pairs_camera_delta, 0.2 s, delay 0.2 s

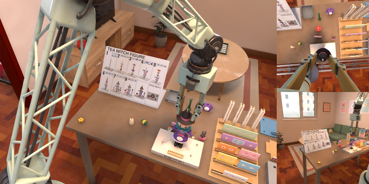R 215 88 948, -3 75 66, 82 40 -41, 56. Camera 956, 3 -75 -66

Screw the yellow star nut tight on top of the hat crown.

position x=-30 y=-3 z=-34 rotation rx=+0.1 ry=-4.1 rz=-3.5
